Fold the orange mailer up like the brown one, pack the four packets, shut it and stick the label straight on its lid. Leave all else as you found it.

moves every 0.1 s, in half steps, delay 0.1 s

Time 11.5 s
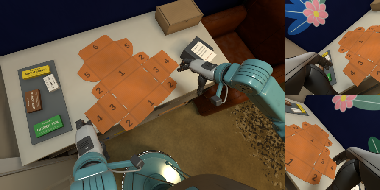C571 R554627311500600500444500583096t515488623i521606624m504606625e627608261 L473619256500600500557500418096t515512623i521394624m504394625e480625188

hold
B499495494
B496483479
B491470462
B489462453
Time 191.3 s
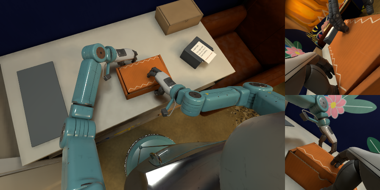C571 R523653316472594522463469587068t515506624i521588625m504591625e617627297 L494661349508597523411518459030t515475625i521431625m504430625e457623261

R501522499m500493500
R501520499
hold
hold
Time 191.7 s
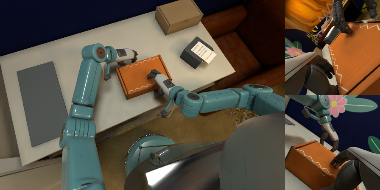C571 R523656316472593522463468587066t515506624i521588625m504587625e618628295 L494661349508597523411518459030t515475625i521431625m504430625e457623261

hold
R506474500t500504500i500495500m500494500e501488516 L499466504t500503500i500497500m500497500
R514444506499494499500t500510500i500489500m500490500e511472528 L496432507
R538442533504482496500t500512500i500487500m500488500e555446533 L487424496499498501500
R565462557507468493500t500511500i500488500m500488500e603420527 L475440475
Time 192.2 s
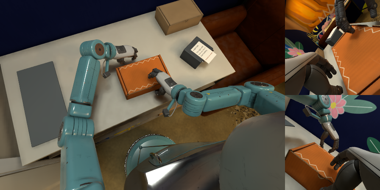C571 R525649317472594521460469586053t515512624i521580625m504580625e623622300 L493652349508597523411517459035t515478625i521428625m504428625e455620262

R586476575510458493500t500510500i500489500m500490500e629396513 L453458445497496500500
R595482581511456492500t500509500i500496500m500495500e629384496 L436476419496492501500
R602484577513460493500t500503500i500496500m500497500e613388478 L428486405493492501500
R606486567511468497500t500503500e593400463 L432490407493492501500
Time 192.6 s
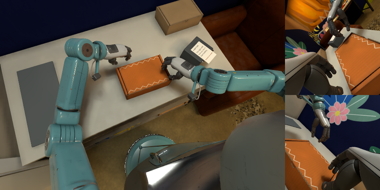C571 R541645331472594520438466571031t515523624i521569625m504569625e643605301 L484645339506597522412516455036t515478625i521428625m504428625e446622254

R612490555510478501500m500498500 L458494441
R614490544511486506500t501510498i500493499m500496499 L483498477
R605494528510496507500t500502500i500499500m500499500
R593496517508502508500t500499500i500501500m500501500
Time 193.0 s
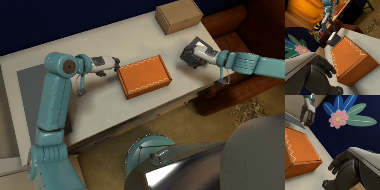C571 R564642343469592523426461555024t515527624i521566625m504566625e661587292 L475643326505598519414514451036t515478625i521428625m504428625e438623242

R581498510508506508500
R557500506506504506500
R534502503503502503500
R520500503503502503500
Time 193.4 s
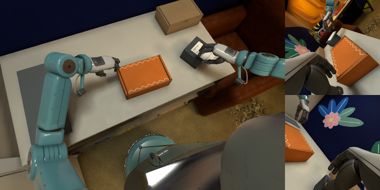C571 R581641347464589529430454554026t515526624i521567625m504567625e668580280 L475643326505598519414514451036t515478625i521428625m504428625e438623242

R518502501
R521502501500502503500
R520500503501502504500
R518500501
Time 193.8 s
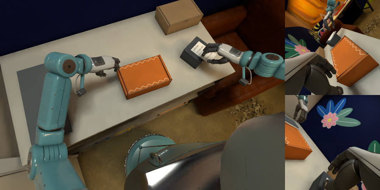C571 R585641347463588530431452555026t515526624i521567625m504567625e669580278 L475643326505598519414514451036t515478625i521428625m504428625e438623242

R521500501501502501500
R521500501503502503500
R523500503
R523500503501502501500e506512477
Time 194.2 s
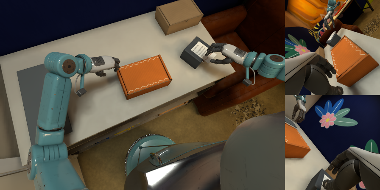C571 R590641347461586532433450555026t515526624i521567625m504567625e671582273 L475643326505598519414514451036t515478625i521428625m504428625e438623242

R521500501501502501500
R544500504504504504500
R586498510510508510500
R593500509510508510500
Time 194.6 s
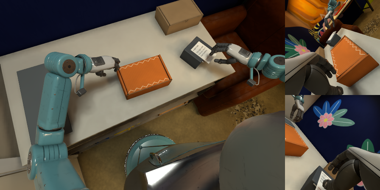C571 R595641348460585534435448555026t515526624i521567625m504567625e672586268 L475643326505598519414514451036t515478625i521428625m504428625e438623242

R554500503
hold
hold
hold
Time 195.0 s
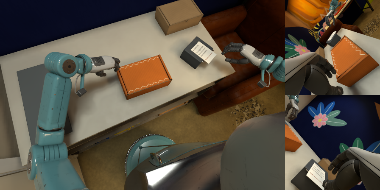C571 R608641350458582539439443555026t515526624i521567625m504567625e672592258 L475643326505598519414514451036t515478625i521428625m504428625e438623242

hold
R501528499508502511500t500502500i500498500m500498500
R501554499517500520500t500503500i500499500m500499500
R496562499517500520500t501511498i500494499m500497499
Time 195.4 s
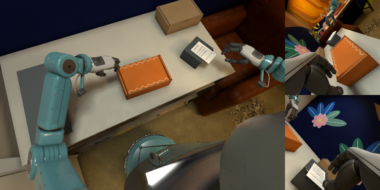C571 R608645349454578542443438553025t515527624i521566625m504566625e668604254 L475643326505598519414514451036t515478625i521428625m504428625e438623242

R493556501513500513500t500502500i500499500m500499500
R487542507t500508498i500495499m500497499
R483526514t499495501i500502501m500500501
R479512521
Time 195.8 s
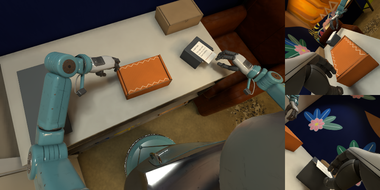C571 R606654350448571548448429548016t516533623i521563625m504565625e661615253 L475643326505598519414514451036t515478625i521428625m504428625e438623242

R476504524500500500500
R473500524m500501500
R476500521
R486500514
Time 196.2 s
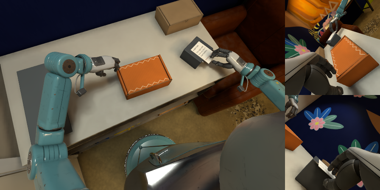C571 R601655355448570548448429547022t515528624i521565626m504565625e659617258 L475643326505598519414514451036t515478625i521428625m504428625e438623242

hold
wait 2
R500500500
Rt500503500i500497500m500497500
R500498500t500505500i500494500m500495500
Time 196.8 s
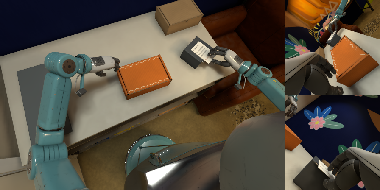C571 R599655357448571548448429548021t515529624i521565626m504565625e658618260 L475643326505598519414514451036t515478625i521428625m504428625e438623242

R500494500m500495500
R499492501t500504500i500494500m500495500
R499492501t500504500i500494500m500495500
R499492501t500504500i500494500m500495500
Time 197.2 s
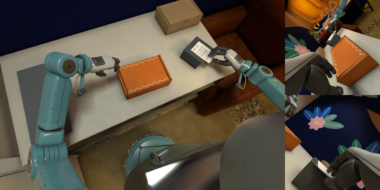C571 R599654357448571548448429548009t515534624i521557626m504559625e659617260 L475643326505598519414514451036t515478625i521428625m504428625e438623242

R497492503t500504500i500494500m500495500
R496490504t500504500i500495500m500495500
R496490504t500505500m500495500
R497494503t500501500i500497499m500499500
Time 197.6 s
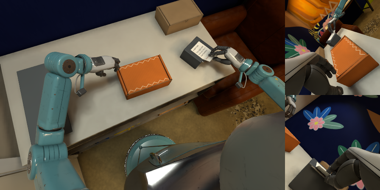C571 R598652358448571548448429547000t515538625i521553626m504553626e659616261 L475643326505598519414514451036t515478625i521428625m504428625e438623242

Rt501507497i499493497m500499498
R499502501t502513494i499489495m500496497
Rt502518493i498487495m500495497
hold
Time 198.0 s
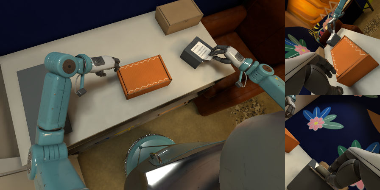C571 R598652358448571548448429547000t515539624i521551626m504552624e660616261 L475643326505598519414514451036t515478625i521428625m504428625e438623242

Rt502516494i499487495
R501502499i500487494
R501504499
hold
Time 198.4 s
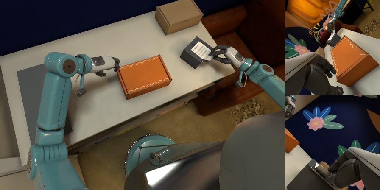C571 R598652358448570548448429548000t515540624i522550626m504551624e660616261 L475643326505598519414514451036t515478625i521428625m504428625e438623242

hold
hold
R499484499
R501466499
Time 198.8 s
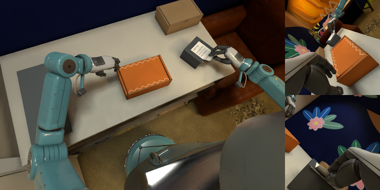C571 R598651358448571548448429548000t515540624i522550625m504551624e660615261 L475643326505598519414514451036t515478625i521428625m504428625e438623242

R506450494
R508442492
R510436490
R510432490
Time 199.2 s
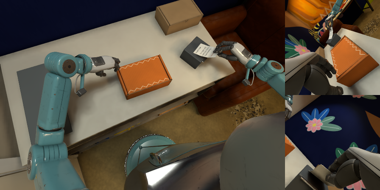C571 R599641356448571548448429548000t515540623i522550625m504552624e664609260 L475643326505598519414514451036t515478625i521428625m504428625e438623242

R493434487499498499500
R470442487497494497500
R443464491494492494500
R422486496496492493500
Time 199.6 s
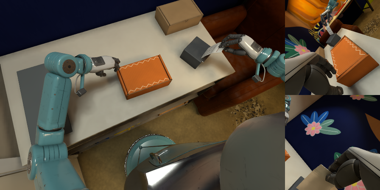C571 R596629354448572545445431547000t515540623i522550625m504552624e670597261 L475643326505598519414514451036t515478625i521428625m504428625e438623242

R415498497496492493500
R428498496494494494500
R445498496496496496500
R455500497497496497500
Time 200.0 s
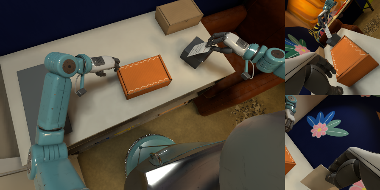C571 R580628353450577540440436547000t515540623i522550625m504552624e669590274 L475643326505598519414514451036t515478625i521428625m504428625e438623242

R455500497497496497500
R455500497
R455498497497498497500
R429500486499502499500
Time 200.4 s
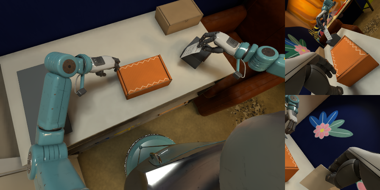C571 R570628352450578538438438547000t515540623i522550625m504552624e666587282 L475643326505598519414514451036t515478625i521428625m504428625e438623242

R395500474501510499500
R373506457506522503500
R370506446508534508500
R374504439513544516500
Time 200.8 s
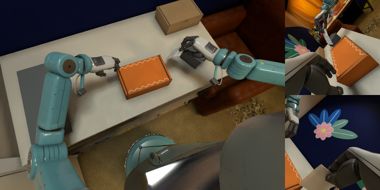C571 R548629345454577545444436552000t515540623i522550625m504552624e657596293 L475643326505598519414514451036t515478625i521428625m504428625e438623242

R380502436514550517500
R384504438516550518500
R388508439517550517500e309616442
R414522448517538514500e356570443
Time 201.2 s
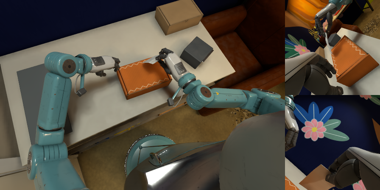C571 R523629333464566566472425560000t515540623i522550625m504552624e625629291 L475643326505598519414514451036t515478625i521428625m504428625e438623242

R455540463516520510500e432534457
R489554477513506507500
R504556482511500506500
R507552482508500503500
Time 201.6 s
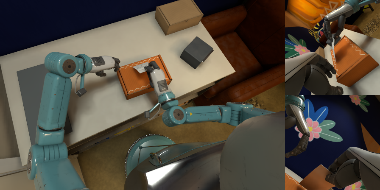C571 R515637326470556577486417555000t515540623i522550625m504552624e606639281 L475643326505598519414514451036t515478625i521428625m504428625e438623242

R506548483506500503500
R506546486506500503500
R507544487506500503500t501514494m501495497
R504530490504500501500
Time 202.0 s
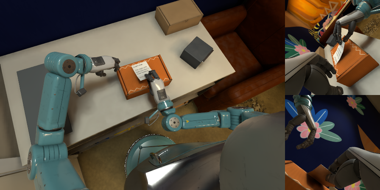C571 R517647323469551580488414550000t515540623i522550625m504552624e608641277 L475643326505598519414514451036t515478625i521428625m504428625e438623242

R501514496
hold
hold
hold
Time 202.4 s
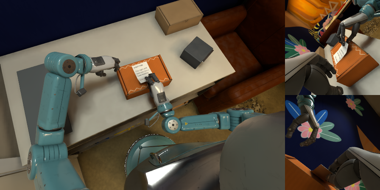C571 R517650322468550581488414549000t515540623i522550625m504552624e608641275 L475643326505598519414514451036t515478625i521428625m504428625e438623242

hold
hold
R499498501
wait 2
L506502503
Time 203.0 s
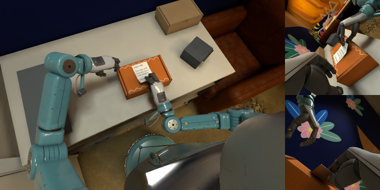C571 R517650322468550581488414549000t515540623i522550625m504552624e608641275 L475643326505598519414514451036t515478625i521428625m504428625e438623242

L535504516496502501500
L566508530490504504500
L582510537487506504500
L582510537487506504500
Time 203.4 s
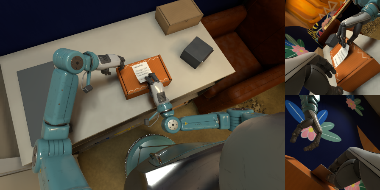C571 R517650322468550581488414549000t515540623i522550625m504552624e608641275 L484645330504599514412510453036t515478625i521428625m504428625e445622252

L582510537487504504500
L583510535487504504500
L578512533487504504500
L568516528490504504500
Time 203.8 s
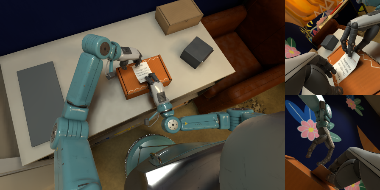C571 R517650322468550581488414549000t515540623i522550625m504552624e608641275 L499647336502600505411504455036t515478625i521428625m504428625e454620262

L544524518
L518532510500502500500
L504530501
L501520501500500500500
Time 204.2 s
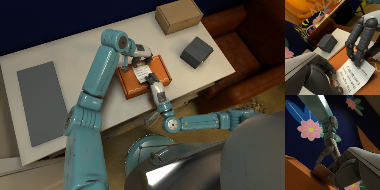C571 R517650322468550581488414549000t515540623i522550625m504552624e608641275 L509652341500600500410500457036t515478625i521428625m504428625e462618268

L500514500
hold
hold
R500498503t501511496i499491496m500496498 L500504494t501498499
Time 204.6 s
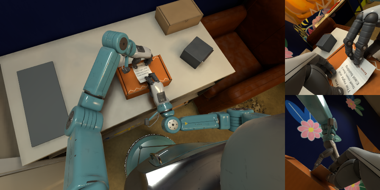C571 R517650322468550581488414549000t515540623i522550625m504552624e608641275 L510653341499600500410500457037t515480625i521428625m504428625e463618268

R500496506t500504499i499497499m500499500 L503496486
R500494506t500499500i500501500m500501500 L509496475
R500494506t500499500i500502500m500501500e500496511 L510498467
R499496504t500498500i500502500m500502500 L509510475t500501500
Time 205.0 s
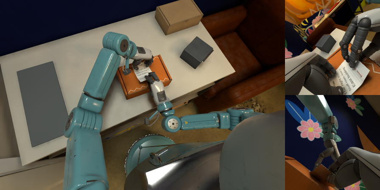C571 R517649323468550581488414549000t515539623i522551625m504553625e608641277 L511652337500600500410500457035t516478624i521428625m504428625e461621265

R499496504t500497500i500502500m500503500 L504516487
Rt500494500i500507500m500506500 L501516496
Rt501494500i500510500m500507500
Rt501495500m500506501 Lt499500501
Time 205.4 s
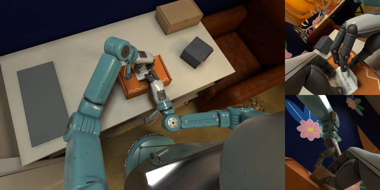C571 R516649323468550581488414549010t514531624i522555625m504557624e608641277 L512653335500600501410501457035t515479624i520429625m504428625e461622264

Rt501497500
Li501498501m501500501
Rt502499500
hold
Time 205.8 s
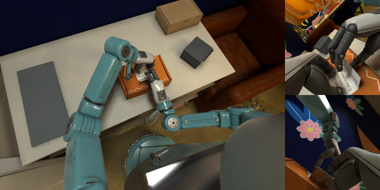C571 R517648323468550581488414549020t514527624i522562625m504562625e608641277 L512653335500600501410500457035t515478624i521429625m504428625e461622264

Rt502500500 Lt500501500i501498500
R500500500t502501500 Li501497500
hold
R500500500t502502500 Li500498500m500499501
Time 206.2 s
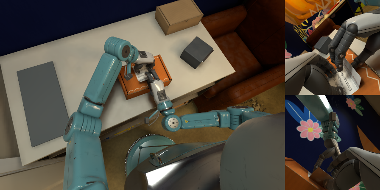C571 R517649323468550581488414549020t515527624i522562625m504562625e608641277 L512653335500600501410500457036t515479624i522427625m504428625e461622264

hold
R500500497t501502500
Rt501502500 Lm500498501
Rt501503500 Li499500500
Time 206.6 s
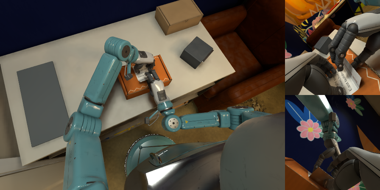C571 R517649323468550581488414549019t515528625i522562625m504562625e608641277 L512653335500600501410500457036t515479624i522427625m504428625e461622264

R501500499
R500500497t500502500
R501500499t499501500
Rt499501500 Li500501500
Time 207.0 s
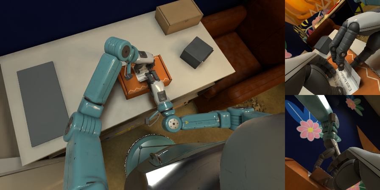C571 R517648322468550581488414549017t516530625i522562625m504562625e608641277 L512653335500600501410500457036t515479624i521427625m504428625e461622264

R501500499
Lm500497501
hold
Li500502500
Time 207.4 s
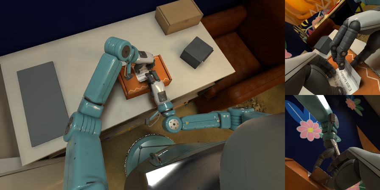C571 R517648322468550581488414549016t515531624i522562625m504562625e608641277 L512653335500600501410500457036t515479624i521427625m504428625e461622264

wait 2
R504502490
R509502480500498500500
R514502472499492496500 Li500502500
R518502467499488493500 L499512496i500502500
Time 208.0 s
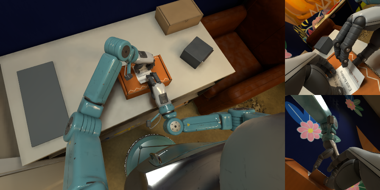C571 R518648319468550580488414549016t515531624i522562625m504562625e610641276 L512653335500600501410500457036t515479624i521427626m504428625e461622264

R523500469499484490500 L500504492m500496502
R531496475496482490500 L503496486
R548486492489478489500e579464526 L507496479m500497501
R566474510484476487500e599442540 L510500473i500499500m500499500
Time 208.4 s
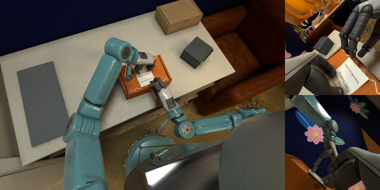C571 R526648313461556573473417550016t515531624i522562625m504562625e624637277 L513652332500600500410500457037t515479624i521429626m504425627e460623263

R583468530480478486500e614418544 L509510480m500502499
R596470543477480486500e620396538 L504516490m500503499
R607476554477484486500e620374530 L501516496
R614482561479486484500e613356514 L500512494t500499500m500502500
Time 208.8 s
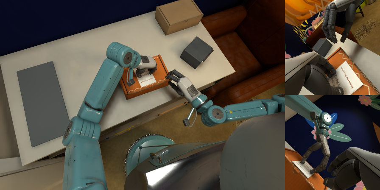C571 R545642321458571556457429556016t515531624i522562625m504562625e649615286 L514653330500600501410501457037t515480624i521428626m504427625e460624261

R619486565479488484500e599348494 L500504492
R612488561479490484500 L503496486m501502500e492498497
R572490538487494490500 L510494473t501499500e487502490
R527496516496498496500 L513498465t501500500
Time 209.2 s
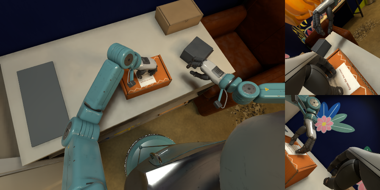C571 R566639332461582543446442561016t515531624i522562625m504562625e665588283 L515652327500600500410500457035t515479624i521428626m504429625e459625260

R503502503 L510510470m500499500
L504516484
L503514494
hold
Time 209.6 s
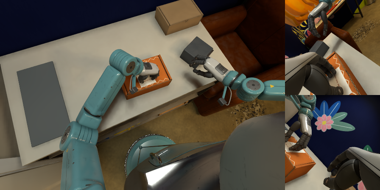C571 R567640332462582543446443561016t515531624i522562625m504562625e665588283 L517653323500600501410500457035t514478624i521428625m504428625e458626257

L500512497
hold
hold
L499484499t502500500i501499500m499499501
L494456497499498499500
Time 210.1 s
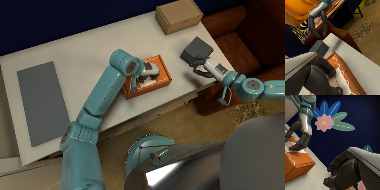C571 R567640332462582543446443561016t515531624i522562625m504562625e665588283 L517653322500600500410500457036t514479624i521428625m504428625e458626257

L476442493503486497500m500499500
L453454484506472500500
L424472474510454499500t499500500i499500500
L402486467511442497500m500501500
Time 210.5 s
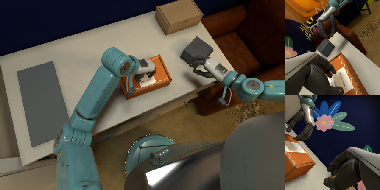C571 R567640332462582543446442561016t515531624i522562625m504562625e665588283 L507643319500600504420503440037t516479624i522427625m504427625e450626251

L390492463514436497500m500501500
L388492464514432497500e458518395
L390492463514432497500e470514397
L390492463513432499500e478508401
